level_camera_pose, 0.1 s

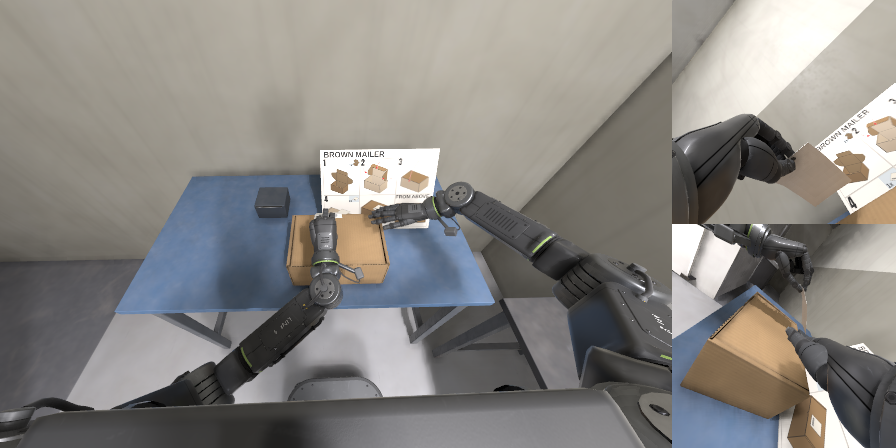R 184 553 416, -21 98 4, -96 -21 20, 23, tips 46 87 62, 22 118 85, 3 129 86, -15 122 82, -33 102 74. L -20 462 389, -5 44 90, 4 90 -44, 0, tips 13 -35 104, 19 -44 105, 5 -44 104, -8 -35 47, -18 -35 43. Base. Head -2 51. Camera 714, 0 78 62, 100 0 0
R546638354479598504404479520023t500500500i500500500m500500500r500500500l500500500 L495615347495544590504590456000t500500500i500500500m500500500r500500500l500500500 B500500500 E500500

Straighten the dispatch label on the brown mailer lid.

R548639354479598504404479518024t501500500i500502497l500501499 L506619345496544590504590456000t501491497i499506498m500504498 E501500
